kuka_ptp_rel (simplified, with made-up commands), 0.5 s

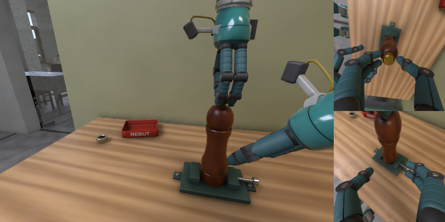R joints 53 46 -47 125 45 -71 122, 455 -33 142, 47 47 -75, 71 -71 0, 71, tips 0 -45 146, 12 43 147, -12 43 147. L joints 96 31 -64 74 88 -98 -102, 521 30 221, 0 1 -100, 96 27 0, 32, tips 0 25 145, 12 -24 147, -12 -25 147. Torso joints 477. Base. Head 20 19. Camera 196 32 292, 89 32 -33, 34 -94 0

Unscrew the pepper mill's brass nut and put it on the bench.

R: PTP_REL {A1 -0.12, A2 -0.07, A3 -0.10, A4 -0.18, A5 -0.01, A6 0.13, A7 -0.08}
R: GRIP(71.5)
L: PTP_REL {A1 0.01, A2 -0.04, A3 -0.35, A4 -0.08, A5 0.46, A6 0.58, A7 -56.70}
L: GRIP(32.7)
